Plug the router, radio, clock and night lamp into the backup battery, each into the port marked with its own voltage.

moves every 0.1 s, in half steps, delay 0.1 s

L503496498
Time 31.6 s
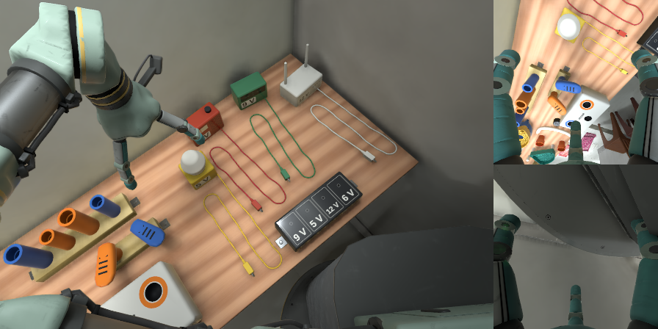C565 R622802235499599512460489591142t500418647i571541647m429541647e632684193 L447615313500600500600500509142t500582647i571459647m429459647e440547243

R502494499 L503490498
R502478499e500482497 L503478498e501482502
R502460499e502462496 L502458499e501464502
R500444500e500448497 L502442499e501448502
R500442500e500444497 L502438499e501444502
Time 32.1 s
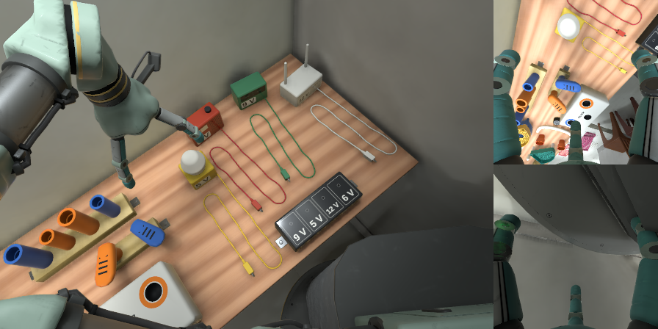C565 R622800235499599512460489591142t500418647i571541647m429541647e632681192 L447613312500600500600500509142t500582647i571459647m429459647e440545243

R500446500e500448500 L503446498e500448500
R502462499e497456510 L503460498e496456501
R502480499
hold
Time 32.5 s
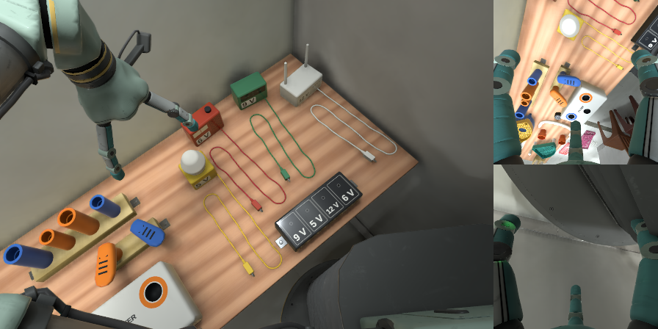C565 R622790235499599512460489591142t500418647i571541647m429541647e632672192 L447603313500600500600500509142t500582647i571459647m429459647e440536243

hold
R500498500
hold
hold
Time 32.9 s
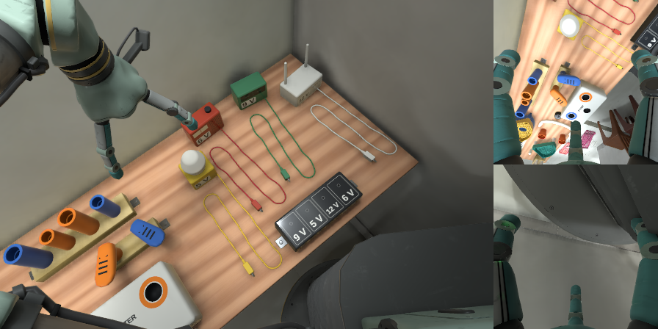C565 R622789235499599512460489591142t500418647i571541647m429541647e632671194 L447602313500600500600500509142t500582647i571459647m429459647e440535243

L502498499502496496500t500493500i494503500m506503500
L500504500505490486500t500488500i489506500m511506500
L500514503508482474500t500489500i490506500m510506500
L498522504512474463500t500491500i491506500m509506500
L496526505514468459500t500494500i491506500m509506500
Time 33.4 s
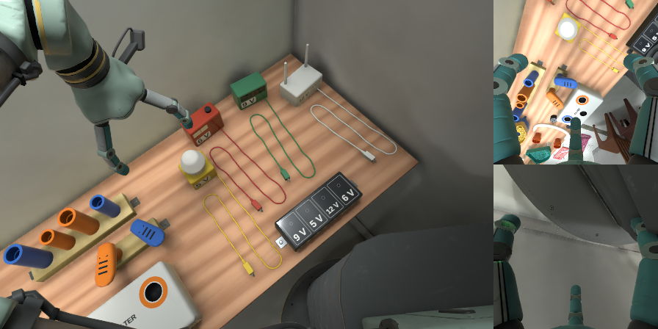C565 R622789235499599512460489591142t500418647i571541647m429541647e632671193 L447603313504600501599495512130t500573647i563463647m437463647e437537242

L498528507516464458500t500495500i490506500m510506500
L502530506516462458500t500495500i490505500m510505500
L504532509517460460500t500493500i490505500m510505500
L506536508517456460500t500492500i490505500m510505500
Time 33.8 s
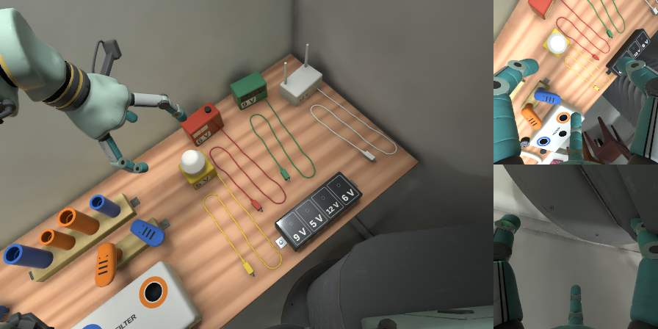C565 R622789235499599512460489591142t500418647i571541647m429541647e632671193 L447609315529594514589467531105t500564647i551471647m449471647e428550236

L507536510517454462500t500492500i490506500m510506500
L508540511515450464500t500492500i490506500m510506500
L512540513513446468500t500492500i490506500m510506500e469658453
L518544517510442470500t500491500i489506500m511506500
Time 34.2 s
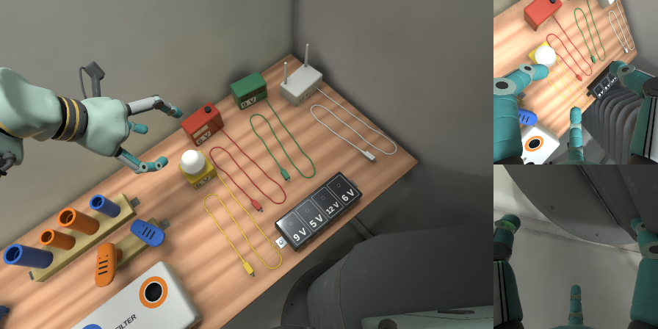C565 R622789235499599512460489591142t500418647i571541647m429541647e632671193 L448615317544584533568445548082t500555647i540477647m460477647e421569228

L526544521507438472500t500491500i489506500m511506500
L528546524500432477500t500489500i489506500m511506500
L532544526493430480500t500488500i489507500m511507500
L534540525485432484500t500487500i493504500m507504500e503530510
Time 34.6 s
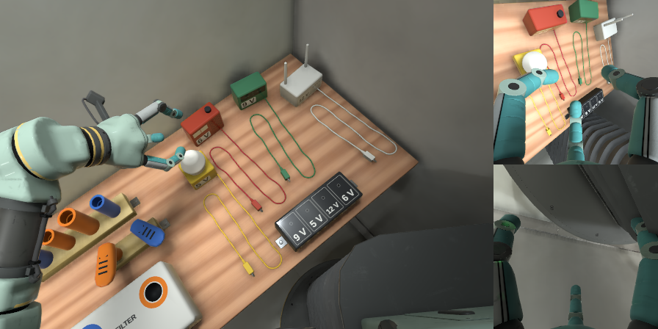C565 R622789235499599512460489591142t500418647i571541647m429541647e632671194 L451623321542574552537433565056t500544647i527484647m473484647e419599224

L535536523481438484500t500487500i495503500m505503500e503518530
L534532522476444485500t500487500i496502500m504502500e506524551
L534528522473448488500t500497499i495503498m505503498e509538566
L534526522470450487500t500497499i498501499m502501499
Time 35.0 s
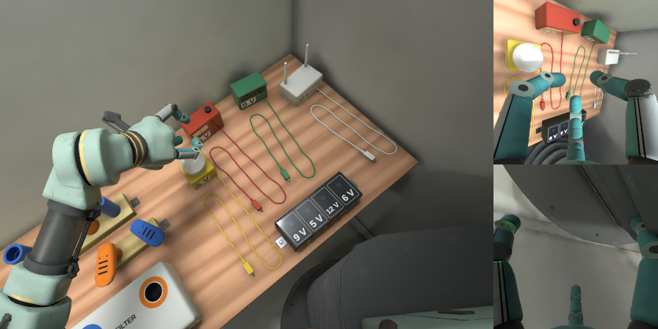C565 R622789235499599512460489591142t500418647i571541647m429541647e632671193 L456630325529576558507438578035t500530647i520488647m480488647e420605228

L540526523466448485500t500494498i494504497m506504497
L542526523462446483500t500485495i486508493m514508493
L545526523457446480500t500496501i501499501m499499501
L545526523456446478500t500497499i497502499m503502499
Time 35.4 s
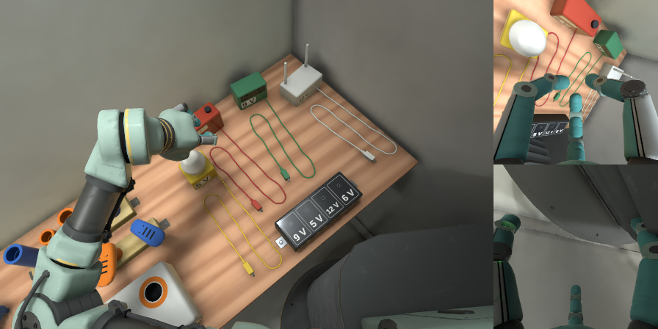C565 R622789236499599512460489591142t500418647i571541647m429541647e632671193 L462636330518585549473457586018t500520645i513492644m487492644e423612243

L546528521456446475500t500505503i509495504m491495504
L547530519458446474500
L549530518458446471500
L550532517460446470500
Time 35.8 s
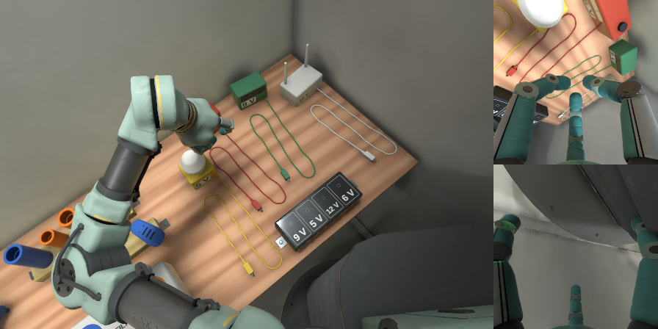C565 R622789236499599512460489591142t500418647i571541647m429541647e632671193 L470642333518593531441485580021t500520646i516491646m484491646e429616259

L552534516460446470500
L555538513460444470500
L561544511458444471500
L566550508458444474500e543540537
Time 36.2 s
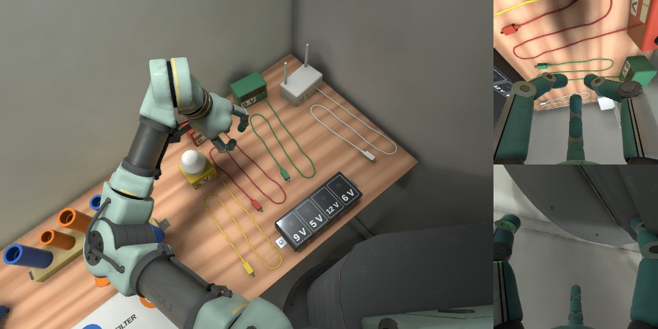C565 R622789235499599512460489591142t500418647i571541647m429541647e632671193 L477647336526595517421511560026t500521647i518490646m482490646e436621269

L571558504454448482500e543530540
L570562500451454492500e544518545
L565562496448466501500e547504555
L558558494447478510500e551496561
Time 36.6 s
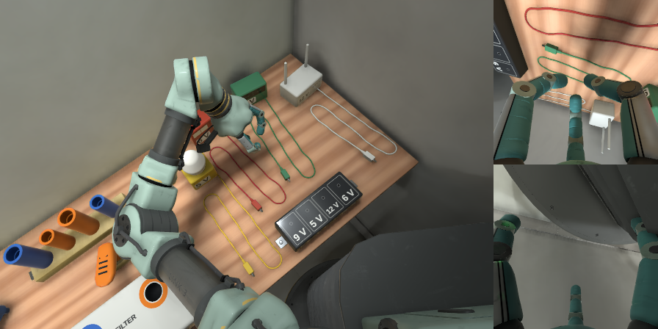C565 R622789235499599512460489591142t500418647i571541647m429541647e632671193 L490658337537593499409536521026t500521647i518490646m482490646e444627276

L550554493448490514500e552480569
L543548490449498516500e555472569
L533540490455504514500e552466566
L526532491461506512500e551468557
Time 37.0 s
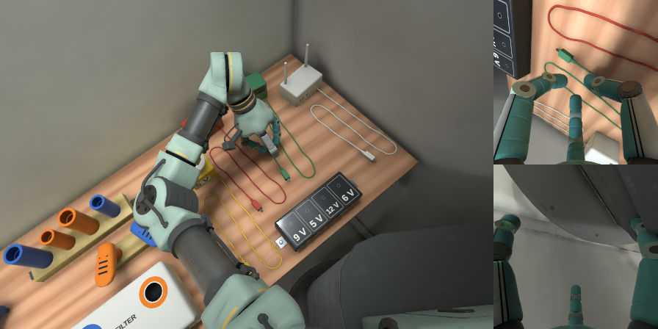C565 R622789235499599512460489591142t500418647i571541647m429541647e632671193 L498667335533592477406534503026t500521647i518490646m482490646e453624287

L517522492472506509500
L511512494480504507500
hold
hold
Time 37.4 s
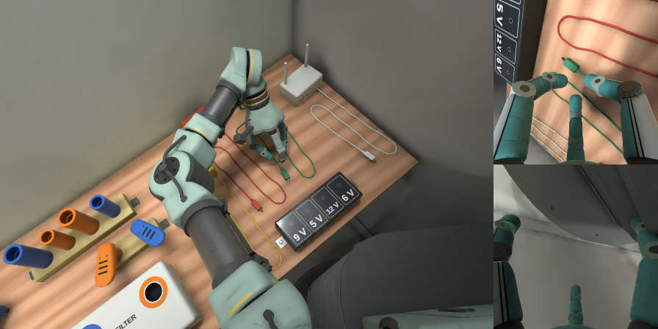C565 R622789235499599512460489591142t500418647i571541647m429541647e632671193 L502673333525586456404528499026t500521647i518490646m482490646e460620295

hold
L500498497
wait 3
L503496498
hold
L502496496
hold
